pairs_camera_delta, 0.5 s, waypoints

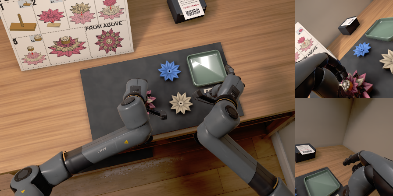R 225 -47 1189, -19 -9 98, 69 -72 6, 71, tips 17 -13 122, 29 105 124, 6 44 75, -13 40 67. L -23 -2 1268, -2 30 95, -4 95 -30, 31, tips 17 -23 124, 26 -71 124, 6 -70 124, -13 -40 66. Camera 1280, 1 -33 -94

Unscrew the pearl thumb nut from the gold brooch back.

R: position x=+0 y=+0 z=+1 rotation rx=+0.0 ry=+0.0 rz=+0.0 grip=-1 thumb thumb_x=+0 thumb_y=+0 thumb_z=+0 index index_x=+0 index_y=+0 index_z=+0 middle middle_x=+0 middle_y=-1 middle_z=+0 ring ring_x=+0 ring_y=+0 ring_z=+0 | L: position x=-1 y=+0 z=+0 rotation rx=-0.8 ry=+20.7 rz=+56.9 grip=-1 thumb thumb_x=+0 thumb_y=+0 thumb_z=+0 index index_x=+0 index_y=+0 index_z=+0 middle middle_x=+0 middle_y=+0 middle_z=+0 ring ring_x=+0 ring_y=+0 ring_z=+0
